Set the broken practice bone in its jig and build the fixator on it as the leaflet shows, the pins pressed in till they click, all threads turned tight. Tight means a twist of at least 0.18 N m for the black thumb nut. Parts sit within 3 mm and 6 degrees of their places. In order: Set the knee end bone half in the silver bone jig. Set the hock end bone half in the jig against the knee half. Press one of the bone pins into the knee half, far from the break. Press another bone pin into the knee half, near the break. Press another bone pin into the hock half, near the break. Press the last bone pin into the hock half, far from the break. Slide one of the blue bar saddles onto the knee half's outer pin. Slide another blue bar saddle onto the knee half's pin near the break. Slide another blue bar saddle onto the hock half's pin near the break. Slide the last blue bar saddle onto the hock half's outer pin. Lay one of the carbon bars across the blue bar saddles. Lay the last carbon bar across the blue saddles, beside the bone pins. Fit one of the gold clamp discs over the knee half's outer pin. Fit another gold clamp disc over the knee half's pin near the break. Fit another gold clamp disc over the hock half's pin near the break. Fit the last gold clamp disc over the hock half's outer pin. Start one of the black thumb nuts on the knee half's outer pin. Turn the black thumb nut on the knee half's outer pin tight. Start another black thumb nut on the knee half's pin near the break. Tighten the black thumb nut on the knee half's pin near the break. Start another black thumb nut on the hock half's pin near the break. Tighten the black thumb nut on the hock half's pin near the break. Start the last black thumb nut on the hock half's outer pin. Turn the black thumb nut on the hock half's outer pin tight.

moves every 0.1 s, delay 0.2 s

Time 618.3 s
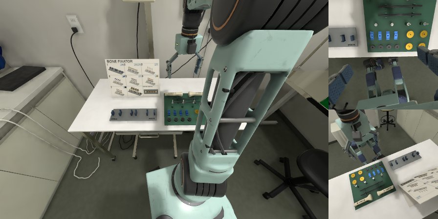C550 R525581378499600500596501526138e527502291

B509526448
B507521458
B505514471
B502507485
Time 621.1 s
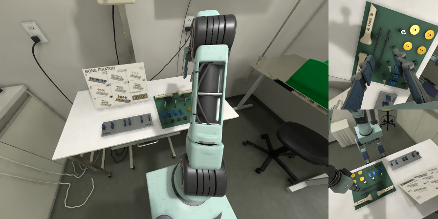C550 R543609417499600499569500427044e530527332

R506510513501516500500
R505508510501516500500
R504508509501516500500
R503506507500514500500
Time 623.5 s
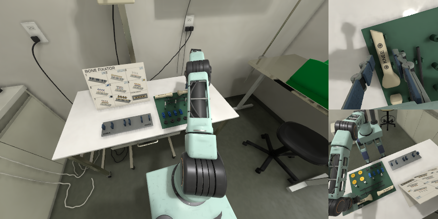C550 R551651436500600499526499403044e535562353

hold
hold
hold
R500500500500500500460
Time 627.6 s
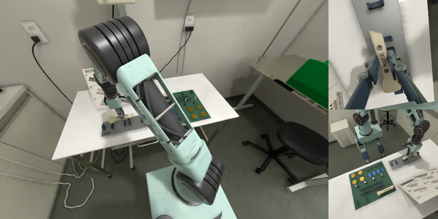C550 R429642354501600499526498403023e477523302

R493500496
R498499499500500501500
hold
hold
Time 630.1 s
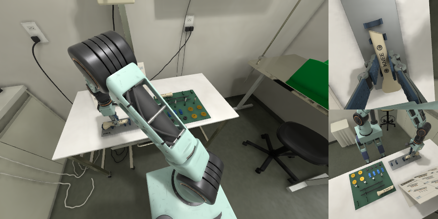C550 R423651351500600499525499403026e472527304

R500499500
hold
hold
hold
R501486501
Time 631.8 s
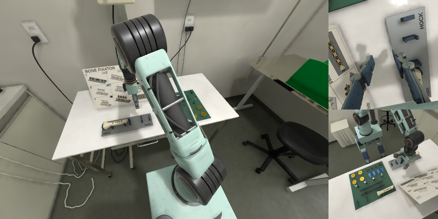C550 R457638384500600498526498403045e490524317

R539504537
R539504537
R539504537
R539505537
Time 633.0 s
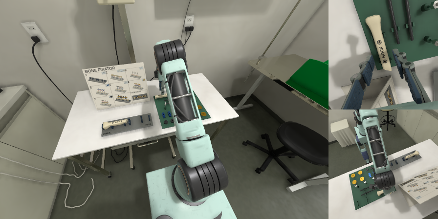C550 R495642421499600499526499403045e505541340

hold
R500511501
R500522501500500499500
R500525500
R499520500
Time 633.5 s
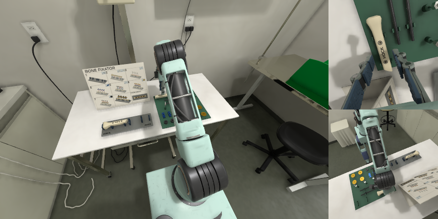C550 R496645421500600499526499403045e505544342

R499514500
R500508500
R500503500
R500501500
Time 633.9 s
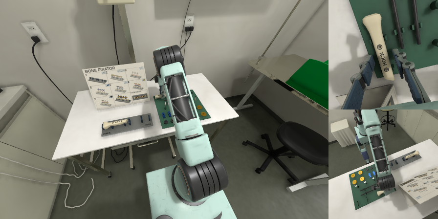C550 R495653421500600499526499403045e504547343

hold
R500499500500500500460
R500500500500500500460
R500500500500500500460
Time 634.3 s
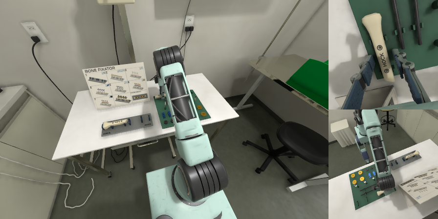C550 R495653421500600499526499403045e504547343

R500500500500500500465
hold
hold
hold
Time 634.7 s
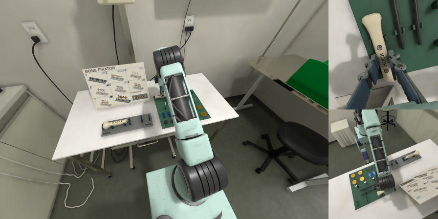C550 R495653421500600499526499403023e504547343

hold
R498487497
R495476492
R485476480
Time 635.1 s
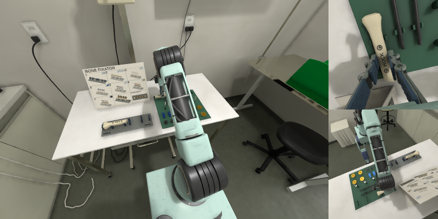C550 R495652420500600499526499403023e504545342

R476485467
R471491460
R471495458
R470498457
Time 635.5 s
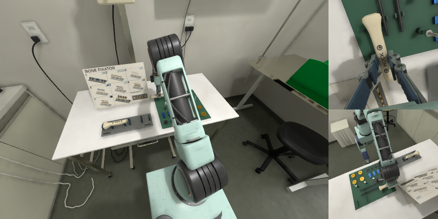C550 R486644408500600499526499403023e500534332

R469498458
R470498458
R470498458
R470498459e494486478
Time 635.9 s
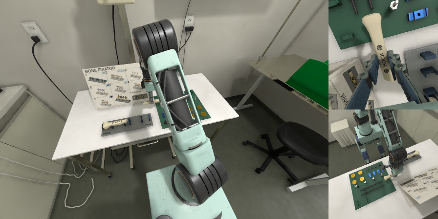C550 R473644390500600499526499403023e494525321

R469498458
R470498458
R471498460
R475498466
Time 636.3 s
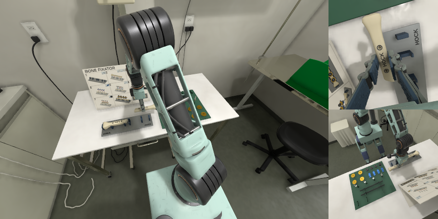C550 R460643371501600499525499403023e491519310

R482498474
R488499483499500501500
R493500491
R497500496
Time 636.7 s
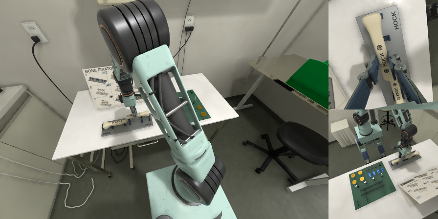C550 R452642359500600499526499403023e489516304

hold
R500499500
hold
hold
R500502500
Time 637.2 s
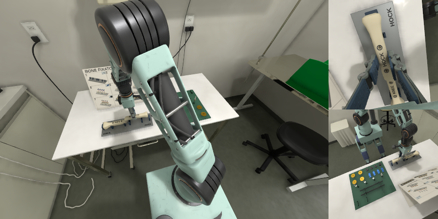C550 R451642358500600498526498403023e489516304

R499505500
R499506500
R500505500
R500505500
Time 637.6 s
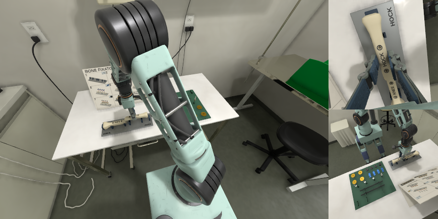C550 R450644358500600498526498403023e488517304

R500506500
R500506500
R500505500
R500505500
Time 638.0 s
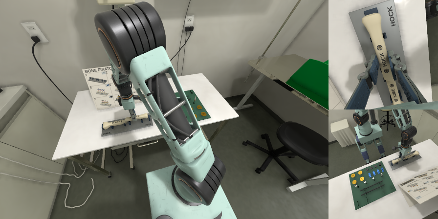C550 R451646358500600498526498403023e487518305

R500505500
R500506499
R500506499
R500505500
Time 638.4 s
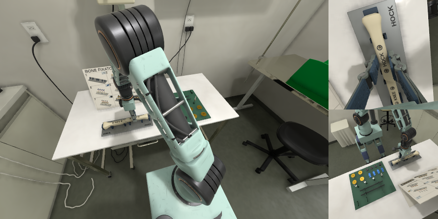C550 R451649358500600498526498403023e486519306

R500503500
hold
R500501500
hold
R500501500500499500519
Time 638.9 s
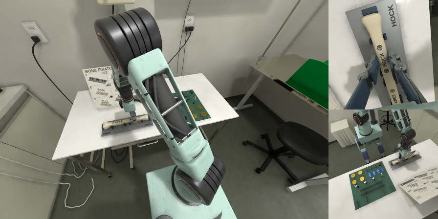C550 R450650358500600498526498403023e485520307

hold
hold
hold
hold
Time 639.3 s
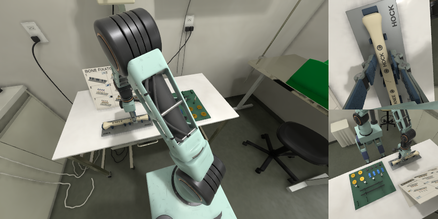C550 R451651358500600499526498404042e485520307

hold
R502487502
R506476504
R511475506
R514484508500499500486
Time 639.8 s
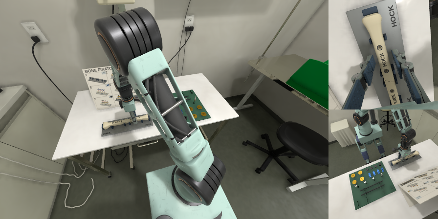C550 R451647359500600499526499404042e488517305

R512491508500494500500
R508496505500487500500
R507498504500484500500
R509498505500484500500
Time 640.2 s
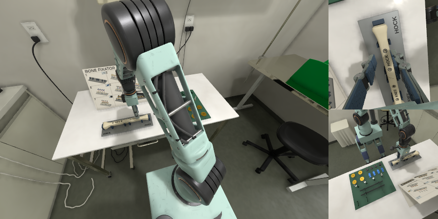C550 R456640362500600499532499405028e492515305

R514497508500484500500
R518497511499483500500
R520496512499483500500
R520496512500483500500
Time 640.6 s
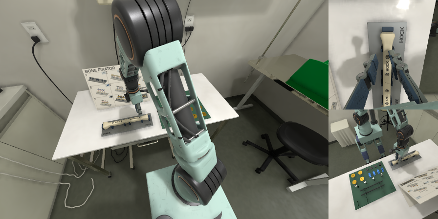C550 R461639365500600499555499417028e496515307

R520496511500483500500
R520496512500483500500
R520496512500483500500
R519496512500483500500
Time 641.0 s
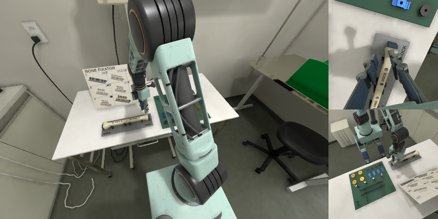C550 R470638370500600498575499434028e502514309

R520496512500483500500
R520496512500483500500
R520496512500483500500
R520496511500483500500
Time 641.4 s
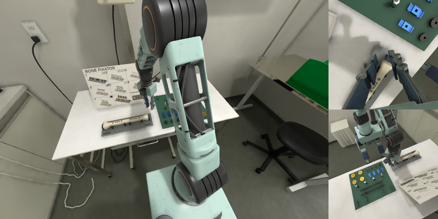C550 R480636376500600498591499458028e507514312

R519496511500483500500
R519496512500483501500
R520496512500483500500
R520496512500483500500
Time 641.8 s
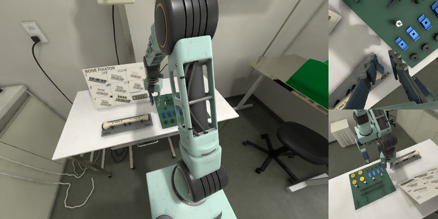C550 R488634381500600499599500483028e512514314

R519496511500483500500
R520496512500483500500
R516497509500483500500
R512498507500485500500
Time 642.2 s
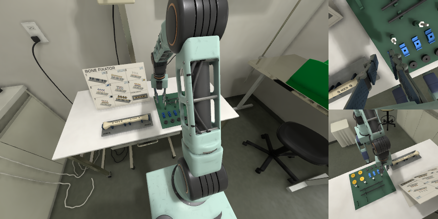C550 R496632385500600498600500506028e516515316

R511502507500490500500
R511506507500494500500
R507508504
R502507501
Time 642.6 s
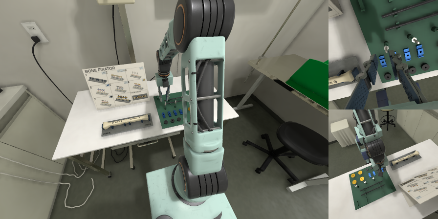C550 R502632389500600498597500525028e519516319

hold
R500501500
hold
hold
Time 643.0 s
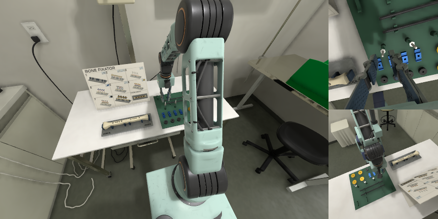C550 R503635389500600498597500526028e519516319

R499512499502500499500
R498524498504500497500
R498527498
R500524499
R501517500
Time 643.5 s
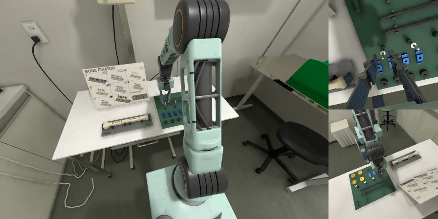C550 R502641389503600502597497526028e517518321

R500509500
R500503500
R500501500
R500500500501500500472
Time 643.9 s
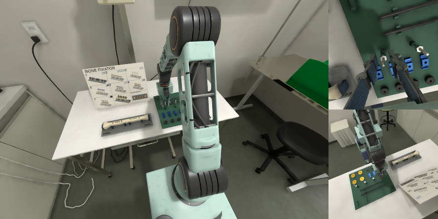C550 R502648389503600502597497526028e517520324

hold
R500500500500500500500
hold
hold
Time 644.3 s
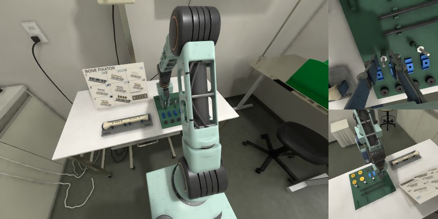C550 R502648389503600503597497526016e517520324

hold
hold
hold
R500487500
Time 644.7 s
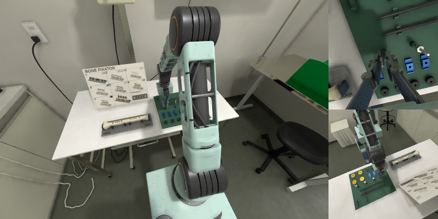C550 R502648389503600502597497526012e517520324

R499472500
R495459498
R488457495
R476463489
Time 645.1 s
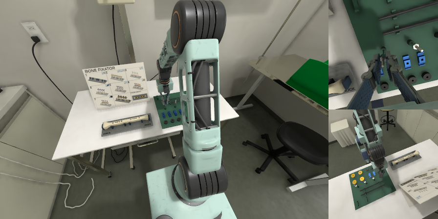C550 R501637389503600503597497526012e517516318

R465474484
R457487481
R454497479499500501500
R453503479
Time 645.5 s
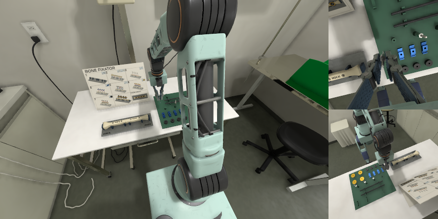C550 R485625381503600502597497526012e514511310

R453503479
R453503479
R452503478
R454503479499500501500
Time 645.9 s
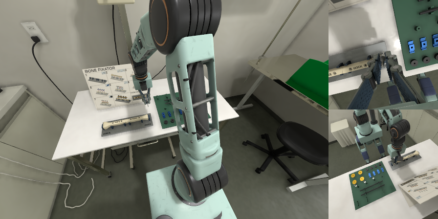C550 R467626373502600502597497526012e506512308

R454503479
R454503479
R453503478500500501500
R453503479
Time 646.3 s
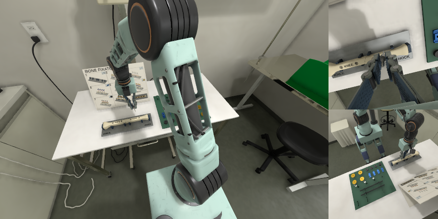C550 R447627363502600501597498526012e498514307

R454503480
R454504479499500501500
R456504480
R467506484
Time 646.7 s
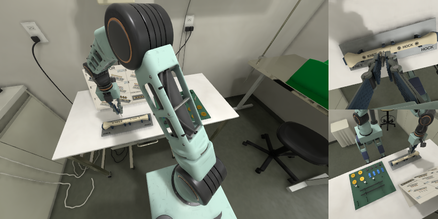C550 R427629354502600500597498525012e488519307

R480509490
R490510496
R497507499
R500503500
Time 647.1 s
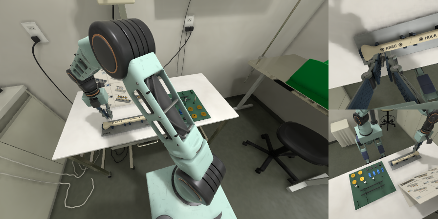C550 R416632349501600500597499525012e482523307

R501501500
hold
hold
R500503500500500502500
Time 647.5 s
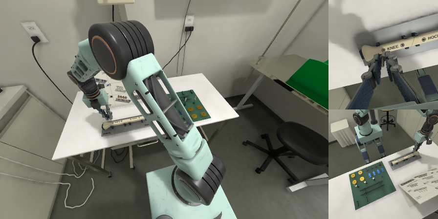C550 R416633349501600500597499525012e481523307

R501507501499500504500
R501507501
R501506500
R500507499
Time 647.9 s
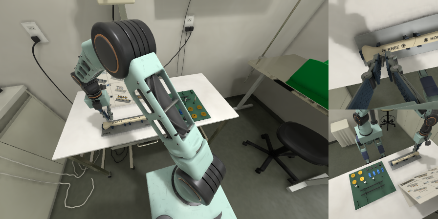C550 R416635349497600499597503525012e483523308

R500508500
R500509500
R501512500
R501513500
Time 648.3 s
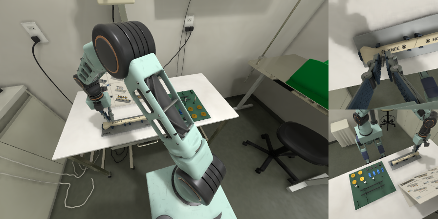C550 R416638349497600499597503525012e482524309

R501513500
R501515500
R501514499
R501511499
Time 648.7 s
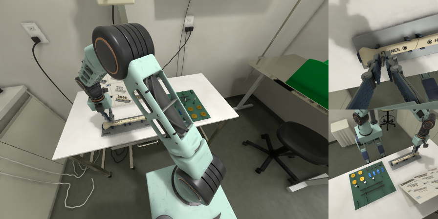C550 R416641349497600500597503525012e481524310

hold
hold
R500506500
R500502500499499500514
R500501500
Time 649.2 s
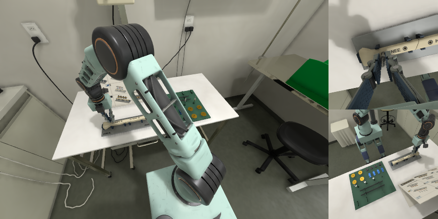C550 R416641349497600500597503525012e481524310

R500499500500500500500
hold
hold
hold
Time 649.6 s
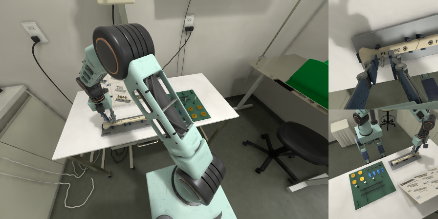C550 R417641349497600499597503526026e481524310

R500487500
R500473501
R505461502
R512457505500500500503
R524463511500500500503
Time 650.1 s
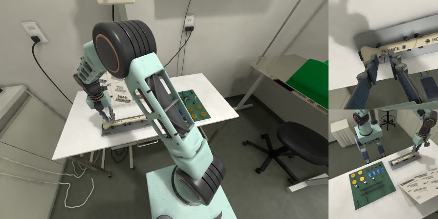C550 R417633349497600499597503526026e485520307

R536476516
R544490519
R545500519500500499500
R546505519500500498500
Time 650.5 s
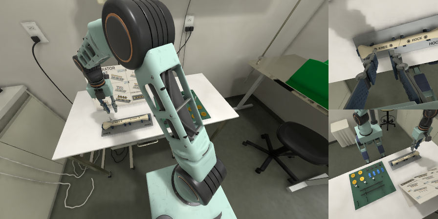C550 R429619355496600499597504526029e495514304

R546506519
R547507519
R547506520
R546506520500500499500
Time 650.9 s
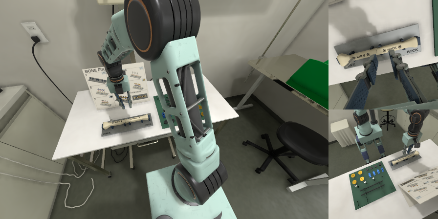C550 R452622364498600499597502526029e503511305

R547506520
R546506519
R547506520
R546506519500500499500
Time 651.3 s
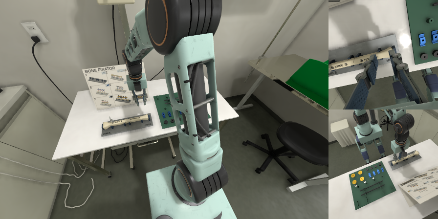C550 R472624373498600499597502526029e510510307

R546507519
R545507519501500499500
R547506520
R546506520500500499500e517505512
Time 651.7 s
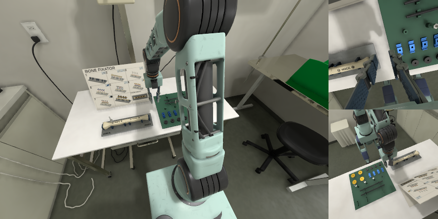C550 R490627380498600499597502526029e516511311

R545506520
R544506519500500499500
R543506518
R532509513501501499500
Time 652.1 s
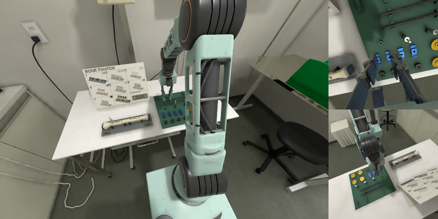C550 R510629389499600499597501526029e523514317

R520511508
R508510503
R503507501
R500504500
